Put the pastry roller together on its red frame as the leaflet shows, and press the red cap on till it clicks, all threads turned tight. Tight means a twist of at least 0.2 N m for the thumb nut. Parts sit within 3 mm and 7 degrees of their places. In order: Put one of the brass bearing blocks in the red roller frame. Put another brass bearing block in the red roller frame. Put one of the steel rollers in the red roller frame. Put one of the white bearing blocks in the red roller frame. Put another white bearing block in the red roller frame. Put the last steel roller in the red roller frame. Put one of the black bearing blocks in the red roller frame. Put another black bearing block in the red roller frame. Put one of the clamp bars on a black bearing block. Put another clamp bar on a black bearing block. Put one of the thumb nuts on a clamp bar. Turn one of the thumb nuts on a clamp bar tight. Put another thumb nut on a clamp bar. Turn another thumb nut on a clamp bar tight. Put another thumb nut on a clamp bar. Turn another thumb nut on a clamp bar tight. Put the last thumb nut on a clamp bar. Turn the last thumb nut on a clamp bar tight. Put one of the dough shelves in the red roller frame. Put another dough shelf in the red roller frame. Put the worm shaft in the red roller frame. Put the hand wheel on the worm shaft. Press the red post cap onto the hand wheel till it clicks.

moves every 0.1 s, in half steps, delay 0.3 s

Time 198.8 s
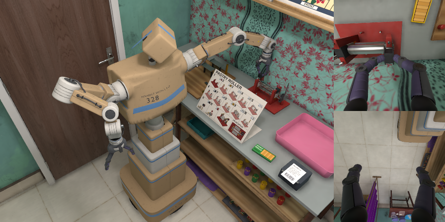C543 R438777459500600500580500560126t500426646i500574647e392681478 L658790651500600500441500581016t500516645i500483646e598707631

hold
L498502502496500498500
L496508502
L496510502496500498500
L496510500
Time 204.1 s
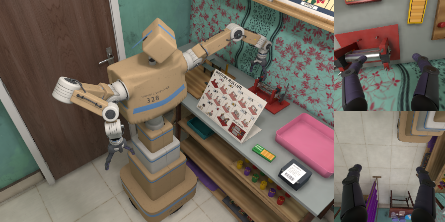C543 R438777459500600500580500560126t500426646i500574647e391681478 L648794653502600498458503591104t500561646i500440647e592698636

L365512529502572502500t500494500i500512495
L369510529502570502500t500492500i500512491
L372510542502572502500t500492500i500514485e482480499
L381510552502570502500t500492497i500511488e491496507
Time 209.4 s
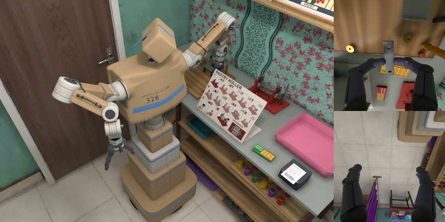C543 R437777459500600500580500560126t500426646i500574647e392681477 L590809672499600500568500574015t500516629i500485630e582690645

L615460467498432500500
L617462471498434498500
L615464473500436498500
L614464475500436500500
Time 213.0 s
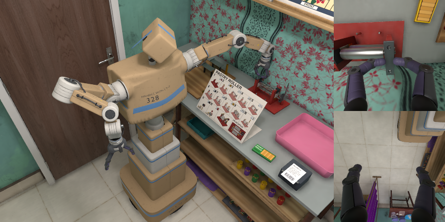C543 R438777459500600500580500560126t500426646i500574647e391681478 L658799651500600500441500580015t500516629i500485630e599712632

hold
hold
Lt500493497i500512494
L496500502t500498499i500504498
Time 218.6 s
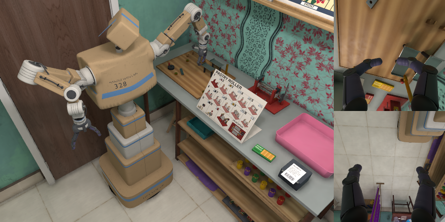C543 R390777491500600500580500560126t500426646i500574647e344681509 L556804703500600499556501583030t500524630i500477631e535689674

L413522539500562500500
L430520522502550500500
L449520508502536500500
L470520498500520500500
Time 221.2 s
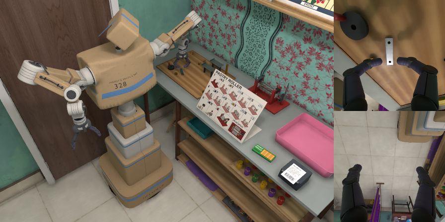C543 R390777490500600500580500560126t500426646i500574647e344681509 L523823715500600500599500516030t500524630i500477631e537708686

L498516500
L498510500
hold
hold
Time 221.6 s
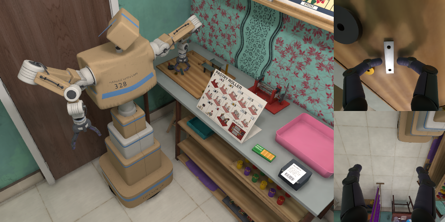C543 R390777491500600500580500560126t500426646i500574647e344681509 L523832715499600500599501516030t500524630i500477631e538716688

Lt500493500i500505500
Lt500497500i500502500
Lt500494498i500508497
Lt500493496i500512494
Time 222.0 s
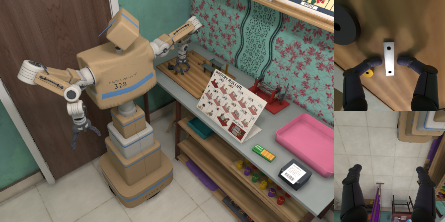C543 R390777490500600500580500560126t500426646i500574647e344681509 L523833715500600500599500516030t500524630i500477630e538717688

L498494500t500491496i500513493
L498476500i500511495
L498454502500498498500t500492497
L502434504500496498500i500511496
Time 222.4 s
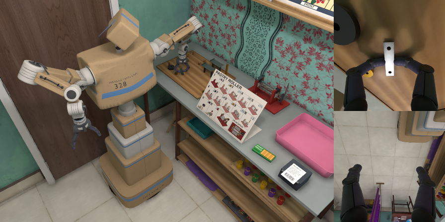C543 R390777491500600500580500560126t500426646i500574647e344681509 L523833715500600500599500516016t500517628i500485628e538717688

L508424505500492500500t500491497i500512495
L526424502500474500500t500491496i500513494
L546430498498458500500i500514493
L557442489498450500500
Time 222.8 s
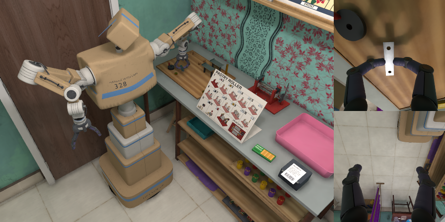C543 R390777491500600500580500560126t500426646i500574647e344681509 L524823715500600500598499518015t500516629i500484629e537710687

L556458481500450500500
L546470482500458500500
L531478489498472500500
L516488495498486500500
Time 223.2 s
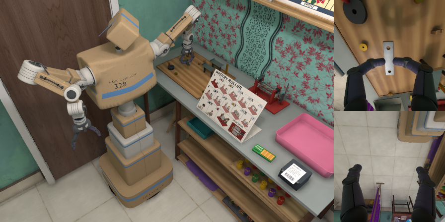C543 R390777490500600500580500560126t500426646i500574647e344681509 L534810714500600500588500547015t500515629i500484630e535696681

hold
L498496500
hold
hold
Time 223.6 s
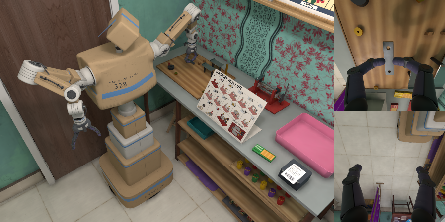C543 R390777490500600500580500560126t500426646i500574647e344681509 L540807711500600500578500562015t500515629i500484630e534691677

B502500500
B507501500
L498498500500498500500 B513502500
B519503500
B524504500
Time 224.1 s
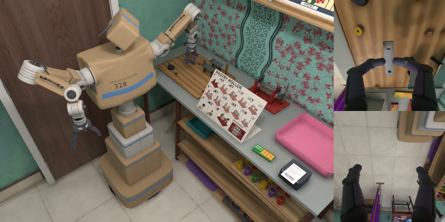C543 R390777490500600500580500560126t500426646i500574647e344681509 L540806711500600500578500562015t500515629i500484630e534691677

L500496498 B529505500
B533506501
B538506501
B541506500
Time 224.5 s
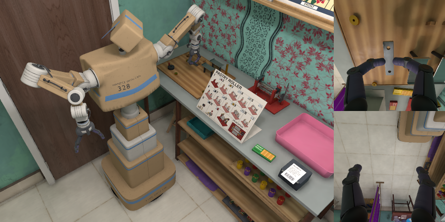C543 R398777483500600500580500560126t500426646i500574647e352681502 L548807704500600500578500563015t500515629i500484630e542691670

B544507500
B547508500
B551509500
B553509500
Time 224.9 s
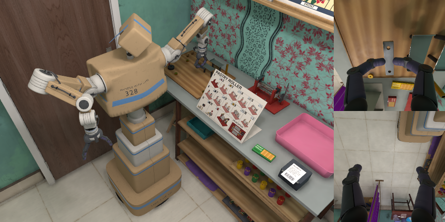C543 R409777472500600500580500560126t500426646i500574647e361681492 L559807693500600500578500563015t500515629i500484630e551691661

B554509501
L498496500 B555509501
B554509500
B555509500
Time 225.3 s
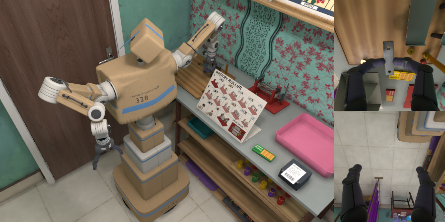C543 R428777455500600500580500560126t500426646i500574647e382681473 L577807676500600500578500563015t500515629i500484630e571691642

B553508500
B552508500
B549508501
B547508501
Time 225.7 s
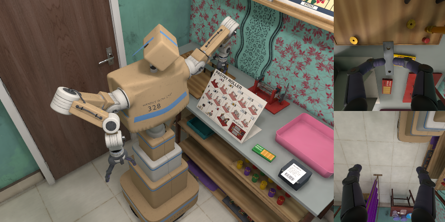C543 R445777438500600500580500560126t500426646i500574647e399681457 L595807660500600500578500563015t500515629i500484630e588691626

B544508500
B539507500
R496498502 B537506500
B532505500
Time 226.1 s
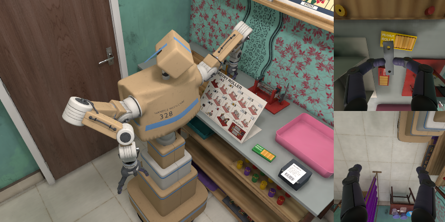C543 R459777426500600500580500561126t500426646i500574647e411681446 L608806647500600500577500563015t500515629i500484630e600691615

B527504500
B522504500
B517503500
B511502500
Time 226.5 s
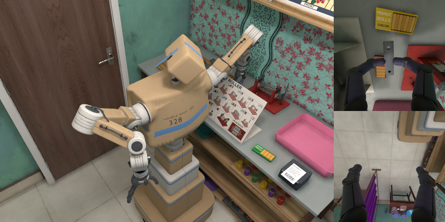C543 R470777415500600500580500561126t500426646i500574647e424681433 L620806636500600500577500563015t500515629i500484630e613691602

hold
hold
hold
hold
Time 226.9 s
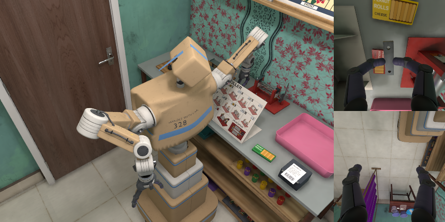C543 R474777411500600500580500561126t500426646i500574647e428681430 L623807633500600500577500563015t500515629i500484630e617691599

hold
L520488496500484500500
L543478492500464500500
L574466484500442500500
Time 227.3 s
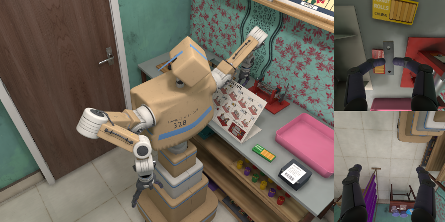C543 R474777411500600500580500561126t500426646i500574647e428681430 L623806633500600500577500563015t500515629i500484630e617691599

L598458478500424500500
L613452476500412500500
L615450476500410500500
L619448474500406498500
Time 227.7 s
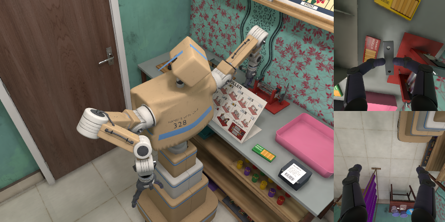C543 R474777411500600500580500561126t500426646i500574647e428681430 L636802630500600500553500585014t500515629i500484630e617688597

L615452476500408498500
L604458477500418500500
L590468480500428500500
L563488485500448498500
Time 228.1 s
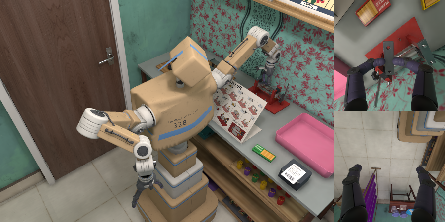C543 R474777411500600500580500561126t500426646i500574647e428681430 L664790624500600500480500598014t500515629i500484630e619690596

L537506493500468498500
L516520497500484498500
L504526500
L500522500
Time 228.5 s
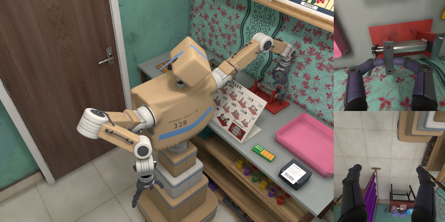C543 R474777411500600500580500561126t500426646i500574647e428681430 L679788621499600500443500582014t500515629i500484630e625698594

L498514500
L496508500
L496506500
hold
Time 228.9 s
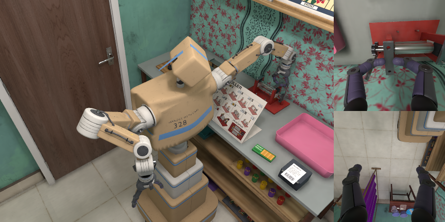C543 R474777411500600500580500561126t500426646i500574647e428681430 L680793620500600500441500581014t500515629i500484630e627702595

hold
hold
hold
hold
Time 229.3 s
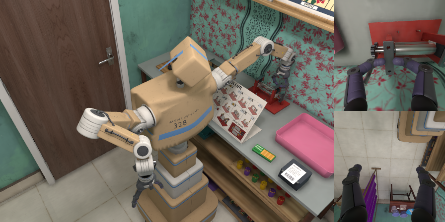C543 R474777411500600500580500561126t500426646i500574647e428681430 L680794620500600500441500581014t500515629i500484630e627702595

hold
L498494500
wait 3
L496504502
L494512503
L496514502
L498508502
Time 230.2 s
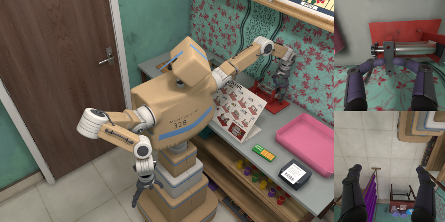C543 R474777411500600500580500561126t500426646i500574647e428681430 L680794620500600500441500581014t500515629i500484630e627702595

L498502500
L496498500
hold
hold
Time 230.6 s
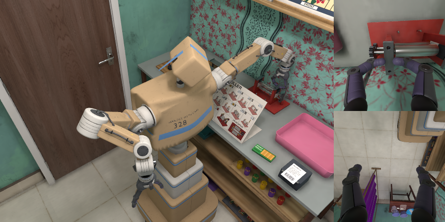C543 R474777411500600500580500561126t500426646i500574647e428681430 L680797621500600500441500581014t500515629i500484630e627704596

L498504500
L498512500
L496514502
L496508502
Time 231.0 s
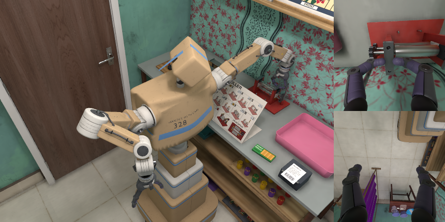C543 R474777411500600500580500561126t500426646i500574647e428681430 L680798621500600500441500581014t500515629i500484630e627704596

L496502500
hold
L498500500500498500500
hold
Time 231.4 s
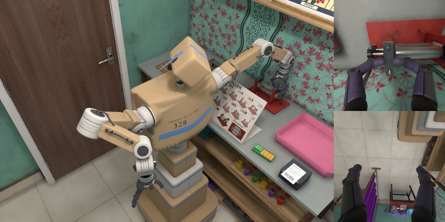C543 R474777411500600500580500561126t500426646i500574647e428681430 L680801621500600500441500581015t500515629i500484630e628706596

hold
Lt500494497i500512494
Lt500498499i500504498
Lt500501500i500499500
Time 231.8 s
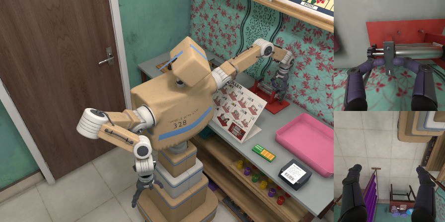C543 R474777411500600500580500561126t500426646i500574647e428681430 L680801621500600500440500580015t500516629i500484630e628706596

Lt500503500i500497500
Lt500505500i500495500
Lt500506501i500494501
Li500496501
Lt500502500
L496492500
L496474500
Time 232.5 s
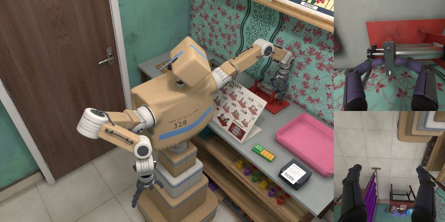C543 R474777411500600500580500561126t500426646i500574647e428681430 L680801621500600500440500580027t500522630i500479630e628706596

L496452502
L494430503
L485424509500496500500
L468442521500486500500
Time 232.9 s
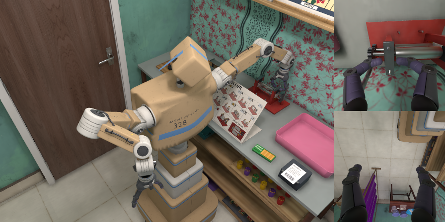C543 R474777411500600500580500561126t500426646i500574647e428681430 L680798621500600500441500580028t500523630i500478631e627703596

L449466534500478500500
L434490546500470502500e466472523
L427504552500468502500e464478527
L440506541500474500500e470486523
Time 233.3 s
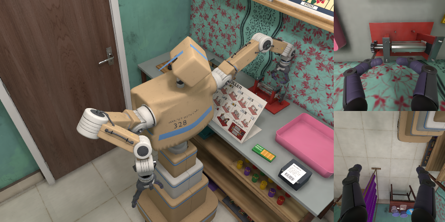C543 R474777411500600500580500561126t500426646i500574647e428681430 L677786623501600500437500578028t500523630i500478631e623696596

L458504526500482500500
L477500514500490502500
hold
hold
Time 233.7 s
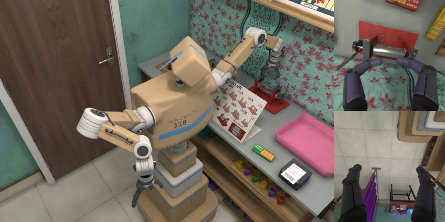C543 R474777411500600500580500561126t500426646i500574647e428681430 L664786632501600500422500563028t500523630i500478631e615691602

hold
hold
B496500500
B487499500
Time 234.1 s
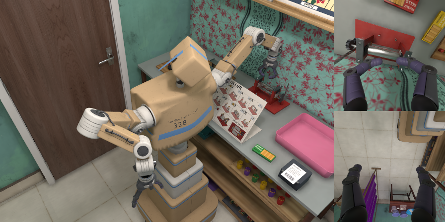C543 R474777411500600500580500561126t500426646i500574647e428681430 L661786634500600500419500559028t500523630i500478631e614691603

B477498500
L494496505500500498500 B468497499
B460497499
B451496499
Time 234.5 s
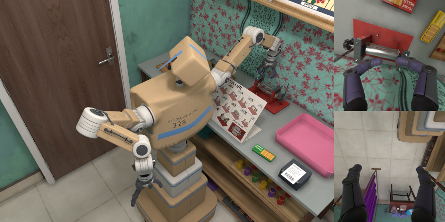C543 R471777415500600500580500561126t500426646i500574647e424681434 L658786638499600500420499559028t500523630i500478631e610691607

B444496499
B440495500
B436495500
B431495499
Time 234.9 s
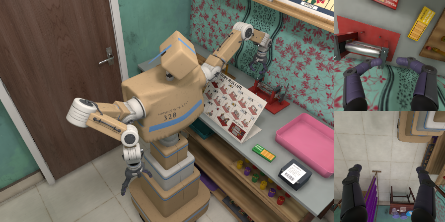C543 R459777428500600500580500560126t500426646i500574647e414681445 L647786650500600500420500560028t500523630i500478631e601691617

B431495499
B429494499
B431494499
B433495499
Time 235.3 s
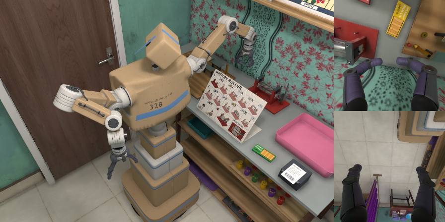C543 R437777452500600500580500560126t500426646i500574647e391681471 L626786674500600500420500560028t500523630i500478631e578691643

B439495499
B443495499
B450496500
B458497500
